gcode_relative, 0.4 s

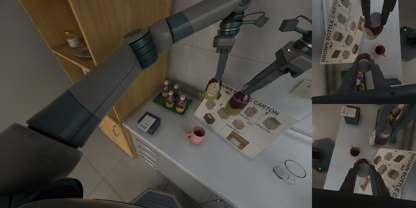R 552 -271 419, 11 29 -95, 94 -35 0, 32. L 636 -179 420, -7 -18 -98, -94 34 0, 32. Base. Head 12 46. Camera 136 13 698, 68 14 -72, 21 -98 0

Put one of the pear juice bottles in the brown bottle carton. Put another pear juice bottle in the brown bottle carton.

T1 G91 G1 X0.1 Y0.7 Z0.1 A0.0 B0.0 C0.0 S21.4
T2 G91 G1 X0.0 Y0.6 Z0.1 A0.0 B0.0 C0.0 S22.0
M100 (base) 0.0 -4.6 -1.4
